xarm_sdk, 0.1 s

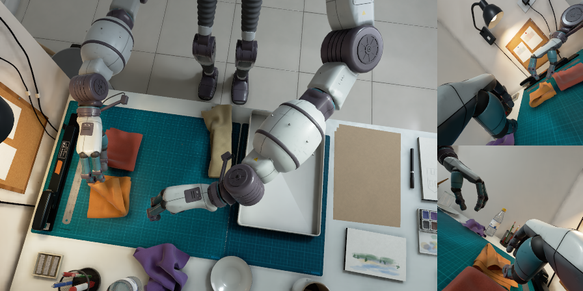R 765 -296 73, 60 10 -79, 79 9 61, 30, tips 21 33 153, 30 83 154, 6 83 154. L 855 -72 122, 31 -43 -85, -23 83 -51, 30, tips 21 -32 153, 30 -83 155, 6 -83 155. Base. Camera 924 78 1038, -29 -3 -96, -14 99 1
right.set_servo_cartesian([764.7, -295.8, 72.5, 142.2, -1.5, 97.9])
right.set_gripper_position(214)
right.move_thumb(21.1, 33.0, 152.9)
right.move_index(29.8, 83.5, 154.3)
right.move_middle(5.6, 83.2, 154.2)
left.set_servo_cartesian([854.8, -71.6, 122.5, -149.0, 8.8, -159.0])
left.set_gripper_position(215)
left.move_thumb(20.8, -32.5, 153.3)
left.move_index(30.1, -82.9, 154.9)
left.move_middle(5.7, -82.9, 154.9)
base.move(0.0, 0.0, 0.0)

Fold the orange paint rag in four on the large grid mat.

right.set_servo_cartesian([771.2, -285.9, 64.3, 140.4, -1.4, 97.9])
right.set_gripper_position(217)
right.move_thumb(21.2, 32.7, 153.0)
right.move_index(29.8, 83.1, 154.4)
right.move_middle(5.6, 82.8, 153.7)
left.set_servo_cartesian([854.5, -71.8, 123.1, -149.0, 8.8, -159.0])
left.set_gripper_position(214)
left.move_thumb(21.0, -33.1, 153.3)
left.move_index(30.1, -82.3, 154.9)
left.move_middle(5.7, -83.0, 154.9)
base.move(-0.2, -0.2, 0.0)
